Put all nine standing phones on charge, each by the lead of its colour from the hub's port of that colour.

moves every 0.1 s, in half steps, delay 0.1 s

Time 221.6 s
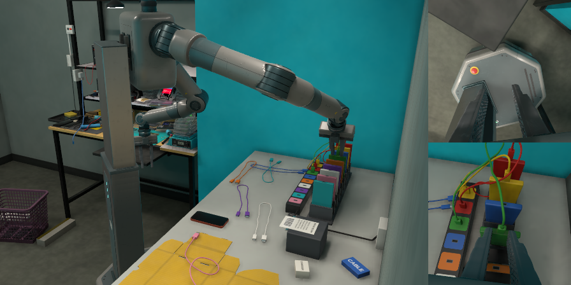C520 R632649635525583550590500456025e551557558 L411715749506597477597500526040e481618739

R495486497
R489468485
R480438471498496501500
R469408460493490502500
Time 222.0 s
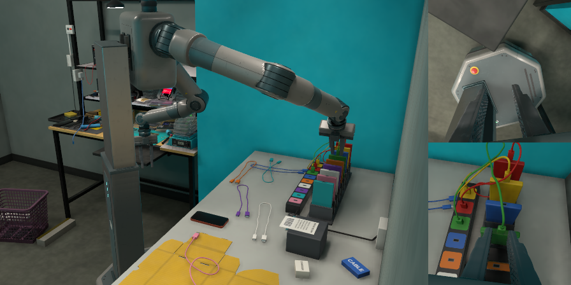C520 R631647633524583550590500456025e550556556 L411715749506597477597500526040e481618739

R459394476486474505500
R453400509473452508500e523448516
R454418547465434510500
R460438573457424508500
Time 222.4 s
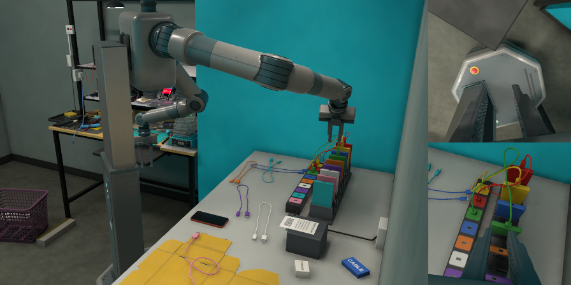C520 R625631630514588546596499472025e548548551 L411715749506597478597500526040e481618739

R461458575454422503500
R459474570453420497500
R447496551456418494500e549478588
R433520531460418488500
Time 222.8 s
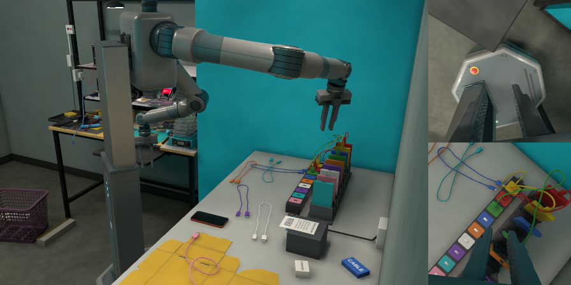C520 R618624642497597523598499518025e559543566 L412715749506597477597500526040e481618739

R424548515461420484500
R418574507460422478500
R424588515460426470500
R440592535457430463500
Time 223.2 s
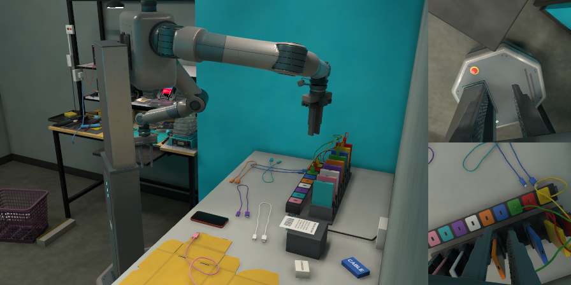C520 R606633645502600498579499561025e563542575 L411715749506597477597500526040e481618739

R459586560459434455500e532538600
R476576585461438448500e534544625
R486570600465442440500
R494566612470444435500
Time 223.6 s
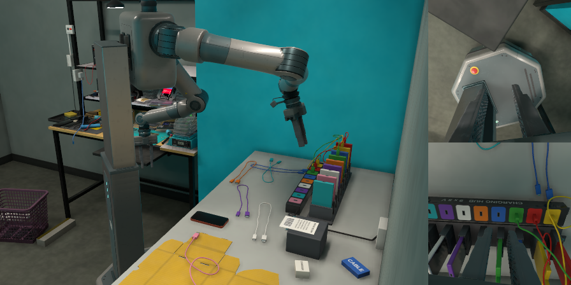C520 R600648655532593481550500586025e568548589 L411715749506597477597500526040e481618739

R498568619475444432500
R499576623482446430500
R498588613488452438500
R496602587493464451500e453622600
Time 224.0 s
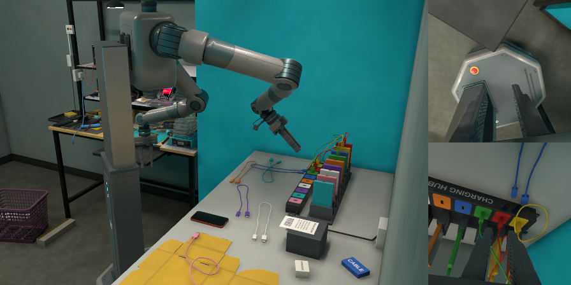C520 R600661674570570485521500598025e569562614 L411715749506597477597500526040e481618739

R495600554497476468500e449614558
R496588524e456590529
R499562504
hold
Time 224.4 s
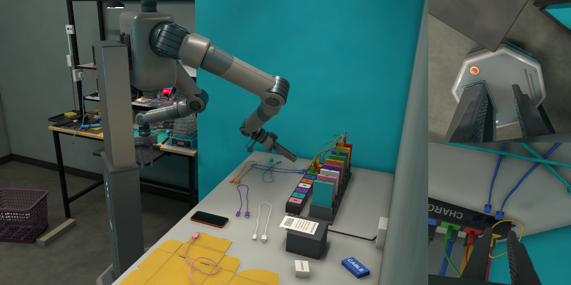C520 R599677684583556494507500600025e561581627 L411715749506597477597500526040e481618739

hold
hold
hold
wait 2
R500500498
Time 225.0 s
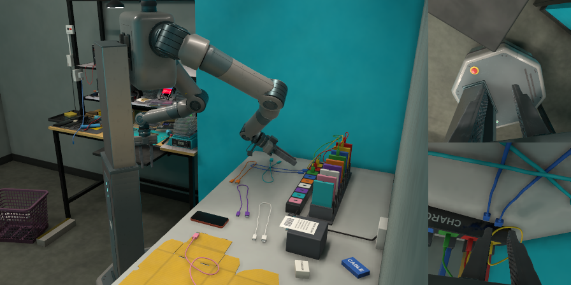C520 R599680684583556494507500600025e559584628 L411715749506597477597500526040e481618739

R501500496
hold
hold
hold
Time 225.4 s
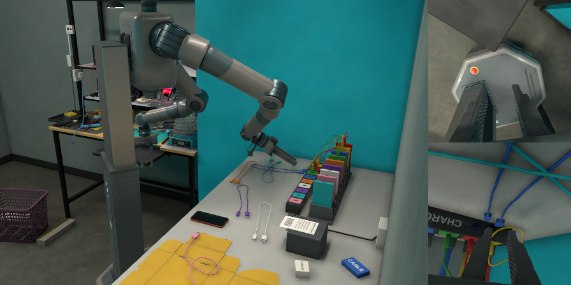C520 R600680683583556494507500600025e559584627 L411715749506597477597500526040e481618739

R510514500500504500500
R527530500500508500500
R544542498500508500500
R557540495500506500500
R555530493500504500500
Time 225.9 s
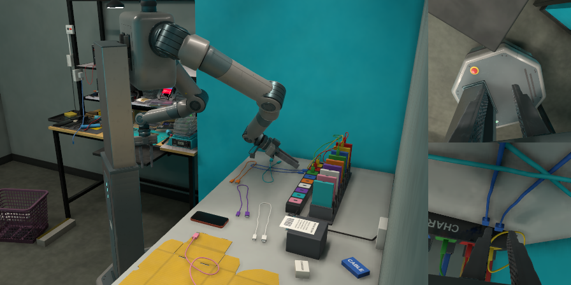C520 R604684683582556492510500599025e558587630 L411715749506597477597500526040e481618739

R545516494
R530514493
hold
hold
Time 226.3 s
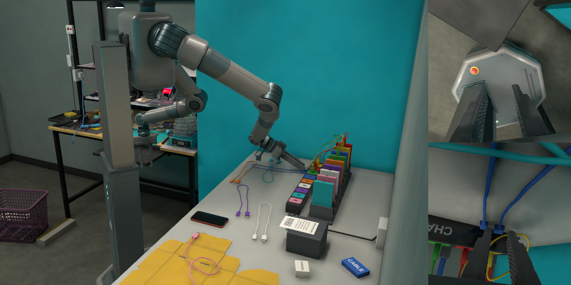C520 R611687683583555489512501599025e556588632 L411715749506597477597500526040e481618739

R510514494
hold
hold
R508506494
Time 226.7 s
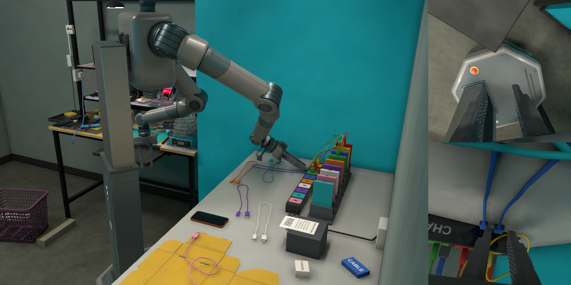C520 R611687683583555489513501599025e556588632 L411715749506597477597500526040e482618739

R507500496
R509500498
R507500504
R508500510
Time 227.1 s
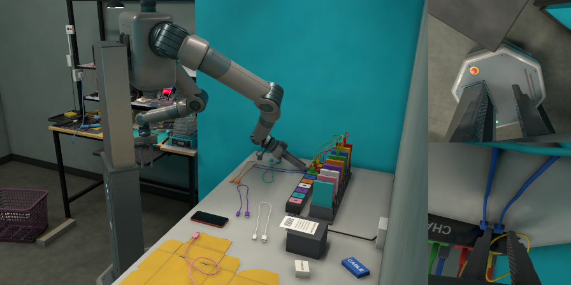C520 R612687683582556489513501599025e557588632 L411715749506597477597500526040e482618739

R506500516
R504500517
R500498516
R498498510
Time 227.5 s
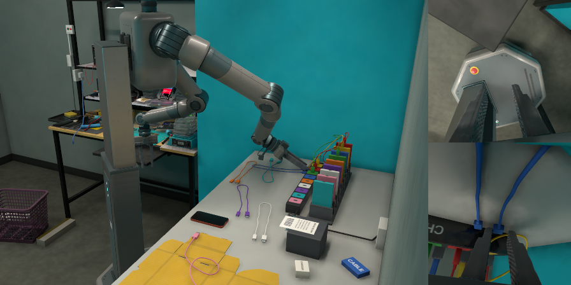C520 R613687686582556490512500599025e556588633 L412715749506597477597500526040e482618739

R497500503
R497504497
R497506495
R499506496
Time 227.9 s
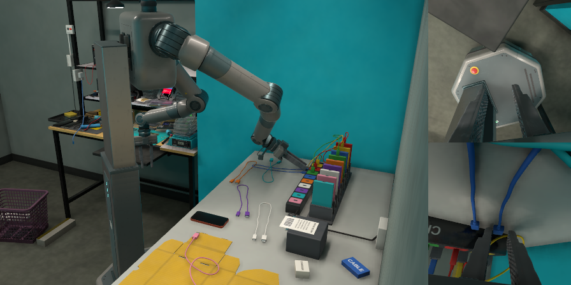C520 R613688686582556490512500599025e556589634 L411715749506597477597500526040e481618739

R499504498
hold
hold
R496500499500500500475
hold
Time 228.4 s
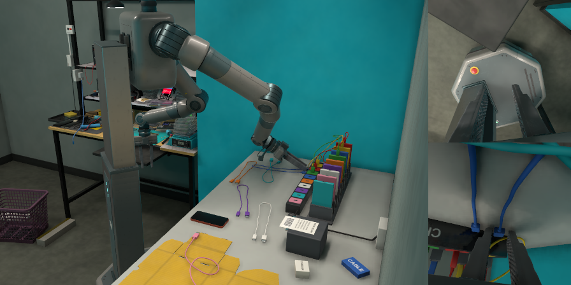C520 R613689686582556490512500599025e556589634 L411715749506597477597500526040e481618739

hold
hold
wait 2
R475494502
R451484507500500502500e504490499
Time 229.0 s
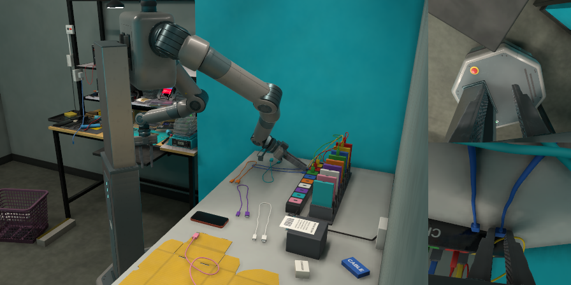C520 R613688686583556490512500599016e556590634 L411715749506597477597500526040e481618739

R424462509502496511500e520470486
R410438507502494519500
R407414502503490530500
R412400497503486540500
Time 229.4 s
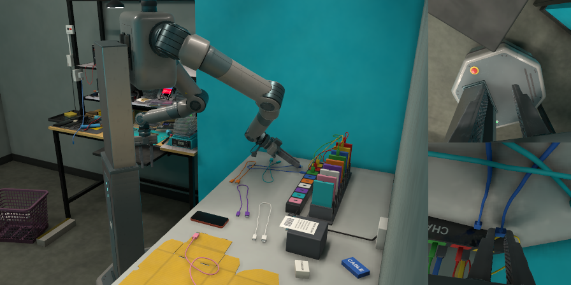C520 R602684688580560492510500600016e558585631 L411715749506597477597500526040e481618739

R425388494501482546500
R436380493500478549500
R444374493499476549500e542368428
R450370494497474549500
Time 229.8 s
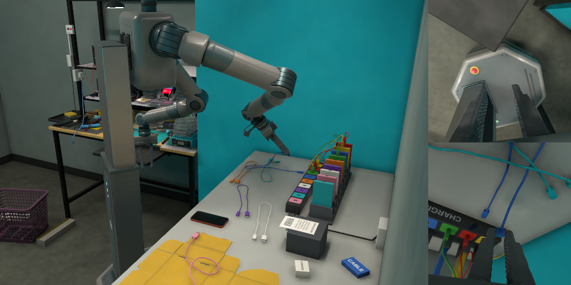C520 R589667687564577500500500600016e567569619 L411715749506597477597500526040e481618739

R454368495495472548500
R458366494495472548500
R461364493493474546500
R463362491492476543500
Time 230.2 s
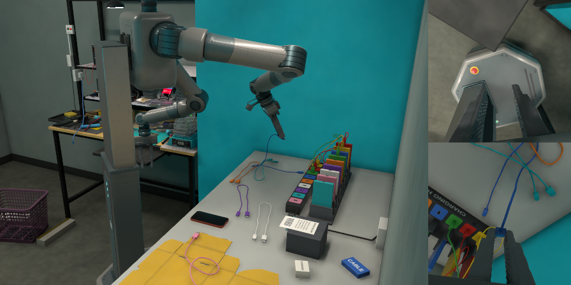C520 R581645686540592506485501599016e572547607 L411715749506597477597500526040e481618739

R467362490493484539500
R470360489492492535500
R474360490493502531500e494414484
R476358488493512527500e491418486
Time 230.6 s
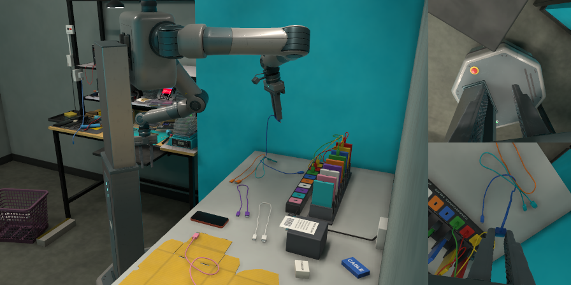C520 R576623684518598505474500597016e571529601 L411715749506597477597500526040e481618739

R478358489497522522500e489424487
R479358487498530518500e486428488
R480358487499540514500e484428488
R485360486497548512500e482428488
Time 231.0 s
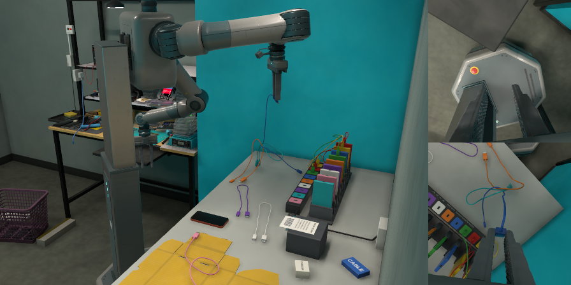C520 R573599682504600501484499599016e570516598 L411715749506597477597500526040e481618739

R487360487498556508500e480428487
R489362487499562504500e478428491
R489360487500566502500e474426488
R491362487500568500500e471426491
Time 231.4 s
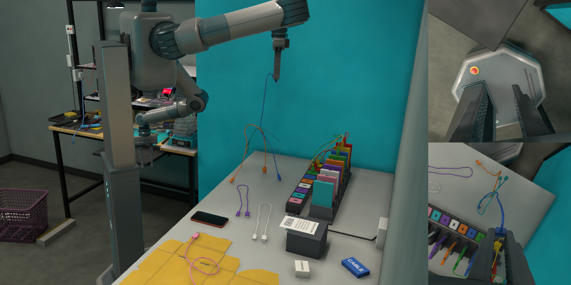C520 R571576679499600500515500599016e566503595 L411715749506597477597500526040e481618739

R491362487500568500500e469426493
R491370487500566500500e468428496
R490388489498556500500
R492414492498542500500
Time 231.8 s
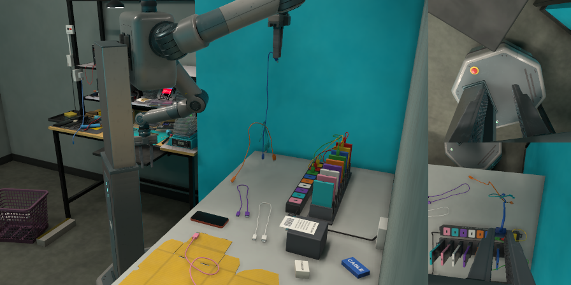C520 R570553677499600501553500585016e561491592 L411715749506597477597500526040e481618739

R493448496500526500500
R496474499
R498492500500504500500
hold
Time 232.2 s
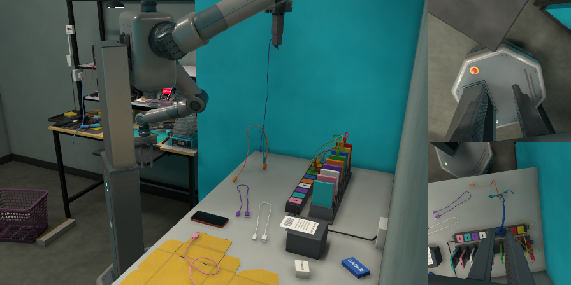C520 R569542676500600501568500573016e558485592 L411715749506597477597500526040e481618739

hold
hold
hold
hold
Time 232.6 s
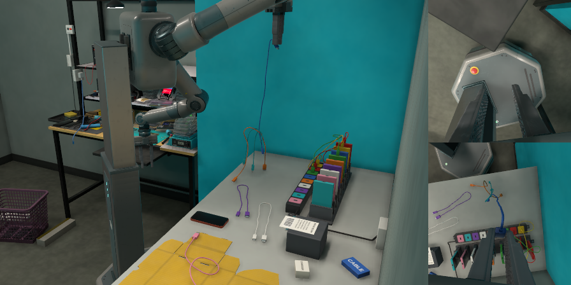C520 R569542676500600500569500573016e558484592 L411715749506597477597500526040e481618739

R493498502
hold
hold
hold
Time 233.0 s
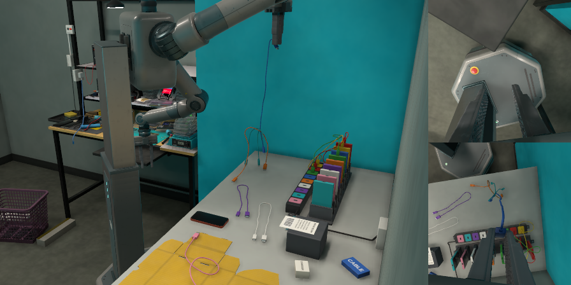C520 R569542676500600500568500573016e558484592 L411715749506597477597500526040e481618739

hold
hold
hold
hold
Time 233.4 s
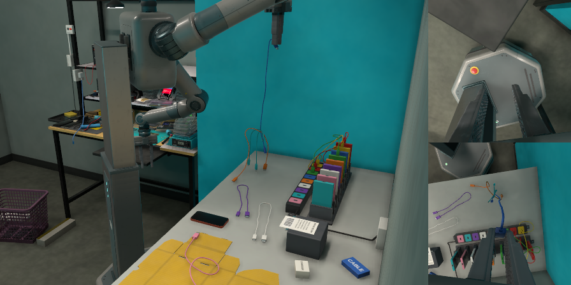C520 R569542676500600500568500573016e558484592 L411715749506597477597500526040e481618739

hold
hold
hold
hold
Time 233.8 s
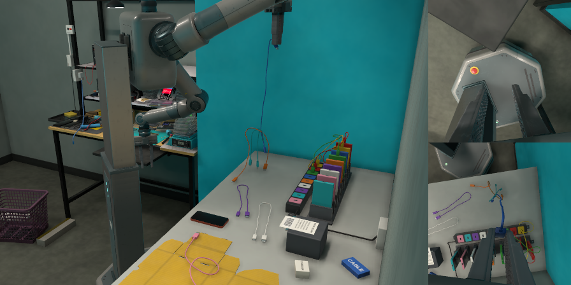C520 R569542676500600500568500573016e558484592 L411715749506597477597500526040e481618739

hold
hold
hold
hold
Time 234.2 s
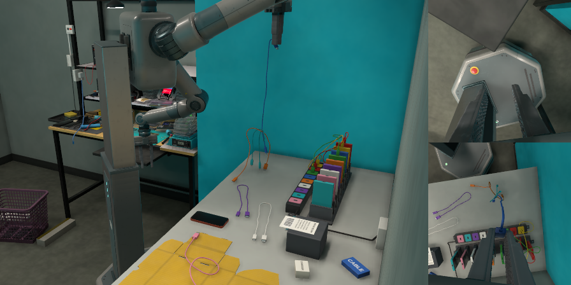C520 R569542676500600500568500573016e558484592 L411715749506597477597500526040e481618739

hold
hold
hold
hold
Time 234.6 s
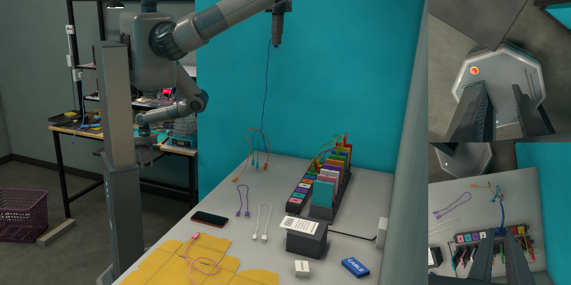C520 R569542676500600500568500573016e558484592 L411715749506597477597500526040e481618739

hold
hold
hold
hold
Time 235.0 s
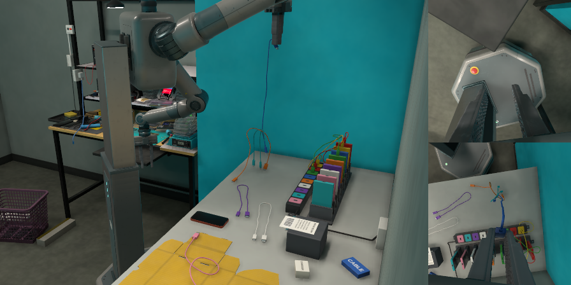C520 R569542676500600500568500573016e558484592 L411715749506597477597500526040e481618739

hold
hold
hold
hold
